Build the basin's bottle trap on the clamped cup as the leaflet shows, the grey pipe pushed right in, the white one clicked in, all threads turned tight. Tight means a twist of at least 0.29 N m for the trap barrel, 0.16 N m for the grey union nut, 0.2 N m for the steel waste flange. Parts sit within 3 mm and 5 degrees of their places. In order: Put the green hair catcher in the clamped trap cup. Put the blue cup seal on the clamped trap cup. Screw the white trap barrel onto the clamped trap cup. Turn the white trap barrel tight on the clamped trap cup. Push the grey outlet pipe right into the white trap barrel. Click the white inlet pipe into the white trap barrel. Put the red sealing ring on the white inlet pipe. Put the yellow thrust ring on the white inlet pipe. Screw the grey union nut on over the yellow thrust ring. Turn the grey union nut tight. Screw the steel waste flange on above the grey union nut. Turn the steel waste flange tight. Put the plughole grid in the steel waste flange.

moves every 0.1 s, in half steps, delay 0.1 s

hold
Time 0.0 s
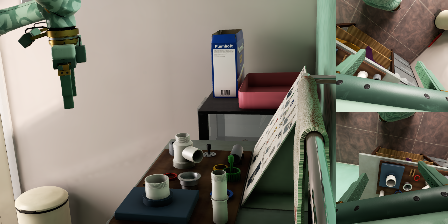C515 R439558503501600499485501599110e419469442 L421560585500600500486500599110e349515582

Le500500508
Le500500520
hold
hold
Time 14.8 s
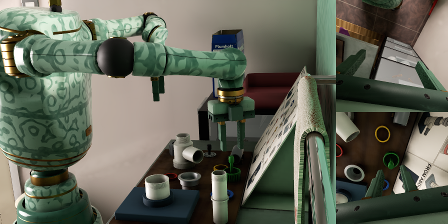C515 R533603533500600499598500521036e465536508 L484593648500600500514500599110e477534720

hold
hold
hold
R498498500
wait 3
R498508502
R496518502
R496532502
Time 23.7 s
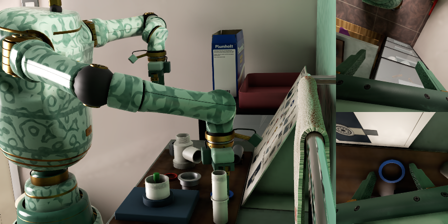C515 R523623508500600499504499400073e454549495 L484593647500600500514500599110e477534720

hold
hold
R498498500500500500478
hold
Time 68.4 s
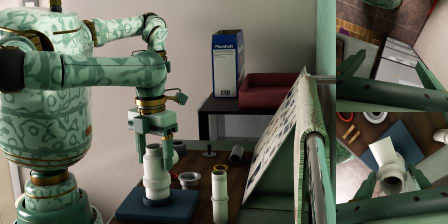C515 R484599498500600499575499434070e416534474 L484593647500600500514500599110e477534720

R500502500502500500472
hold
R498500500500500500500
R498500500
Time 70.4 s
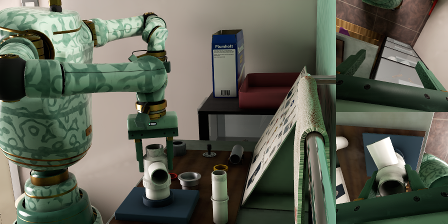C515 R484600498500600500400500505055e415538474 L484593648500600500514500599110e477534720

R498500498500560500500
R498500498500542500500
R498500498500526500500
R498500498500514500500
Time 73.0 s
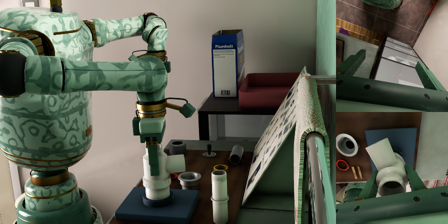C515 R484600498500600500504500400054e416536474 L484593647500600500514500599110e477534720

R496498500500380500500e500490500
R496498500500380500500
R498498500500382500500
R498498498500384500500
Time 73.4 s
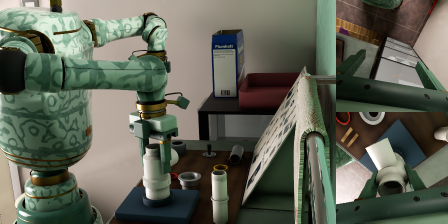C515 R484600498500600500585500448054e416534474 L484593647500600500514500599110e477534720

R498498498500390500500
R498500498500412500500
R498500498500442500500
R498500498500470500500
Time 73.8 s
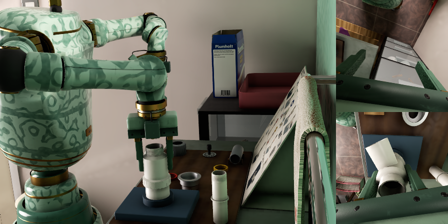C515 R484600498500600500600500505054e416534474 L484593648500600500514500599110e477534720

hold
hold
R498500498500500500512
hold
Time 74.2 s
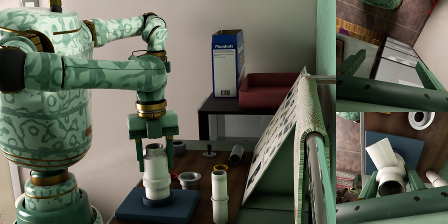C515 R484600498500600500599500513054e416534474 L484593648500600500514500599110e477534720

hold
hold
R500496500
R500488500
R500478500
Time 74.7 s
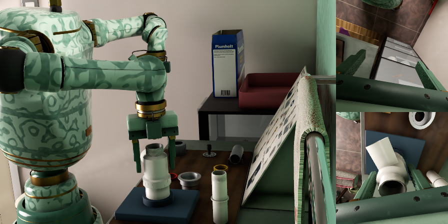C515 R484600498500600500599500513066e416534474 L484593647500600500514500599110e477534720

R500464502500502500500
R500456502500512500500e498482500
R500462500498540500500
R498476500498570500500
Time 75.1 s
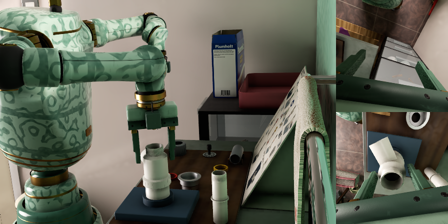C515 R484593498500600500600500510066e415532474 L484593647500600500514500599110e477534720

R500490500500594500500
R500498500500608500500
R498500500500614500500
R498498500500616498500
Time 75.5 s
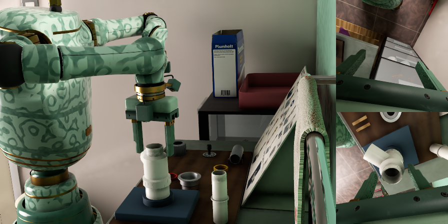C515 R484590498500600500585500448066e415532474 L484593647500600500514500599110e477534720

R500498500500616498500
R500500500500616500500e502500500
R500500500500618500500
R500498500500618500500
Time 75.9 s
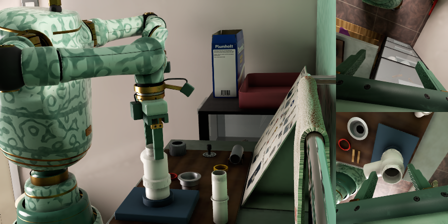C515 R484590498500600500517500401066e415533474 L484593647500600500514500599110e477534720

R498498500500616500500
R498500500500616500500
R498500500500616500500
R498500500500614500500
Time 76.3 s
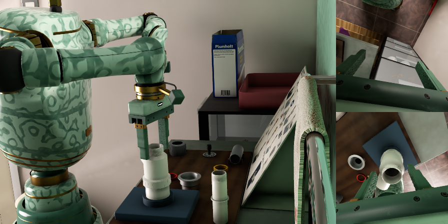C515 R484590498500600500436500423066e415534474 L484593647500600500514500599110e477534720

R500498500500616500500e500498500
R500498500498616500500
R500498500498614500500
R498500500500608500500
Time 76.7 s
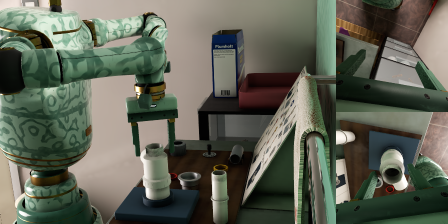C515 R484590498500600499400500508066e415535474 L484593647500600500514500599110e477534720

R498500500500586498500
R498500500500556500500
R500498500500528500500
R500498500500510500465
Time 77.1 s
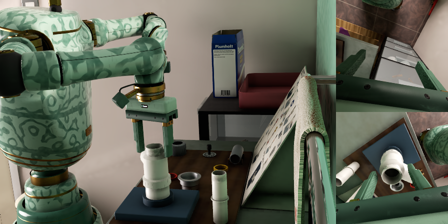C515 R483590498500600500418500557066e415536474 L484593647500600500514500599110e477534720

hold
hold
hold
R500500500500496500500
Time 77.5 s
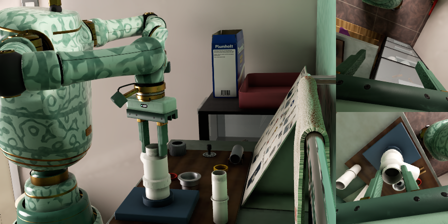C515 R484590498500600500421500561039e415536474 L484593647500600500514500599110e477534720

R500500500500482500500
R500500500500464500500
R500500500500434500500
R500500500500408500500
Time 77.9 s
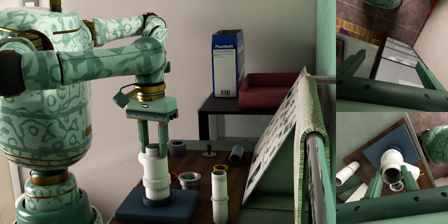C515 R484590498500600500411500545039e415535474 L484593647500600500514500599110e477534720

R498500500500394500500
R498500500500392500500e500490500
R498500502500392500500
R498500502500392500500
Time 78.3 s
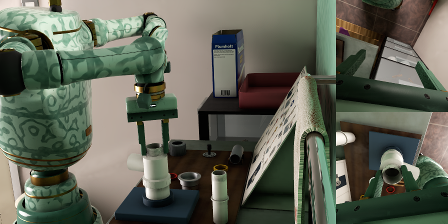C515 R484590498500600500402500478039e415534474 L484593647500600500514500599110e477534720

R498500500500388500500
R498500500500390502500
R498500500500392502500
R498500500500392502500
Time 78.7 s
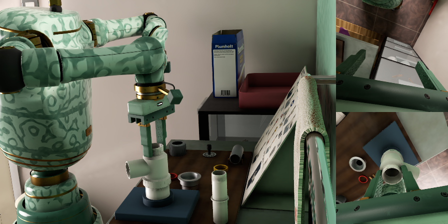C515 R484590498501600500449500414039e415534474 L484593648500600500514500599110e477534720

R498500500500390502500e502490500
R498500500500388500500
R498500500498390500500
R498500500498390500500
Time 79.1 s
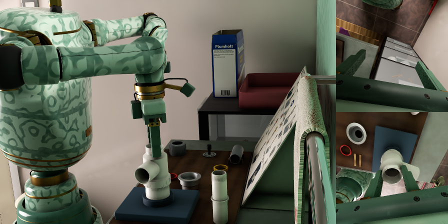C515 R484590498501600500527500404039e415532474 L484593648500600500514500599110e477534720

R498500500498392500500
R498500498498392500500
R498500498498392500500
R498500498498398500500e504492502
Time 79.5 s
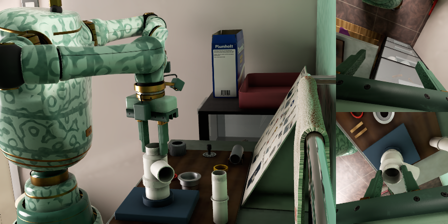C515 R484590498500600500588500453039e415532474 L484593647500600500514500599110e477534720

R498500498498422500500
R498500498498448500500
R500500498498474500500
hold
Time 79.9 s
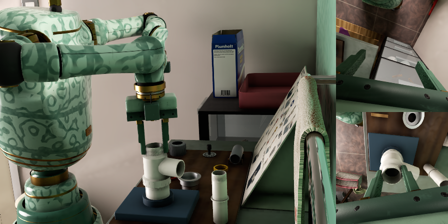C515 R484589498500600500599500512039e415531474 L484593648500600500514500599110e477534720

hold
R498500498498500500512
hold
hold
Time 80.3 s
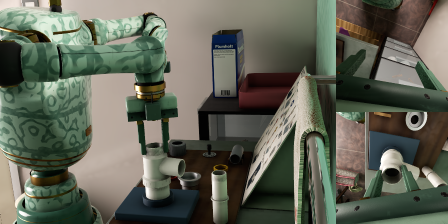C515 R484589498500600500599500514050e415531474 L484593648500600500514500599110e477534720

hold
R500498502500504500500
R500498500500516500500
R500500500500536500500
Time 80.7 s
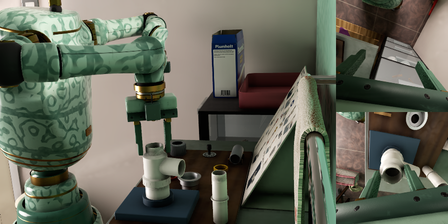C515 R483590498500600500599500513051e415531474 L484593647500600500514500599110e477534720

R500500500500566500500
R500498500500590498500
R498498500500604498500
R498498500500608500500e500498500
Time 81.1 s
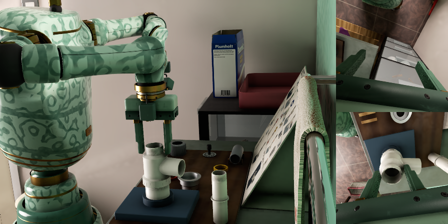C515 R484590498500600500595500469051e415532474 L484593647500600500514500599110e477534720

R500500500500610500500
R500500500500612500500
R498500500500610500500
R498498500500610500500
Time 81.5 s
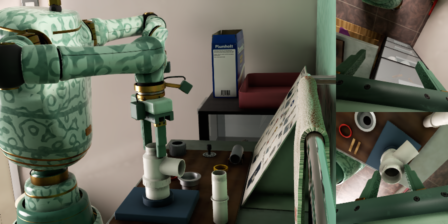C515 R484590498500600500533500406051e415532474 L484593647500600500514500599110e477534720

R500498500500610500500
R500500500500610500500
R500500500498610500500
R498500502498610500500e502498500
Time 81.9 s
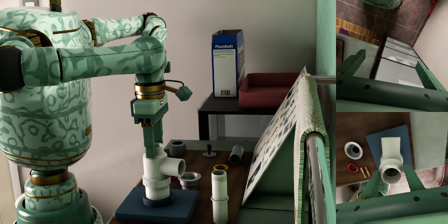C515 R484590498500600500464500407051e415534474 L484593647500600500514500599110e477534720

R498498502500610498500
R500498500500610498500
R498500500500610500500
R498500500500612500500
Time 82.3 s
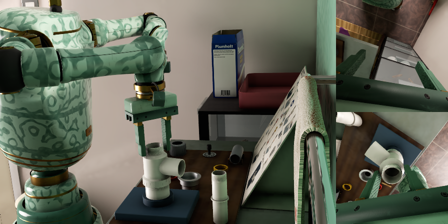C515 R484589498500600500408500462051e415534474 L484593647500600500514500599110e477534720

R500498500500608500500
R500498500500602500500
R500500500500578500500
R498500500500552500500
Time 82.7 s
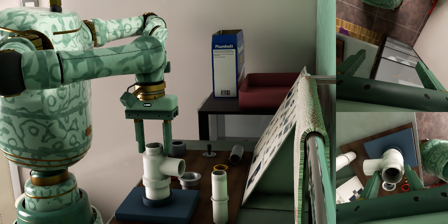C515 R484589498500600500408500539051e415535474 L484593647500600500514500599110e477534720

R498498500500526500500
R500498500500508500479
R500500500
hold
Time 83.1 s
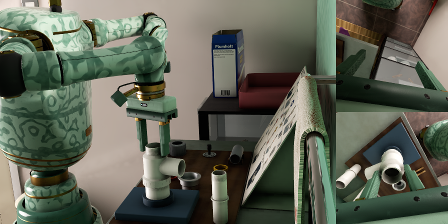C515 R484589498500600500421500561043e415536474 L484593647500600500514500599110e477534720

hold
R500500500500496500500
R500500500500484500500
R500500500500464500500
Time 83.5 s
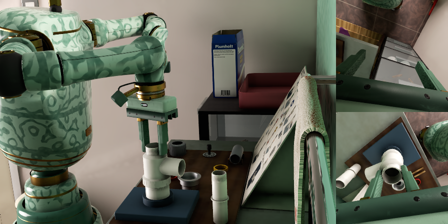C515 R484589498500600500418500557039e415536474 L484593647500600500514500599110e477534720

R500500500500434500500e500490500
R498500500500408500500
R498500500500396500500
R498500500500392500500
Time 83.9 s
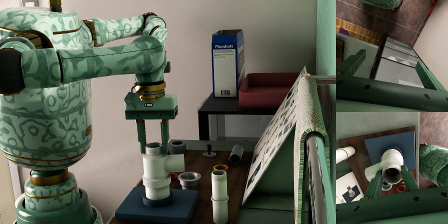C515 R484589498500600500400500499039e415534474 L484593647500600500514500599110e477534720

R498500500500390500500
R498500500500390500500
R498500500500390500500
R498500500500390502500
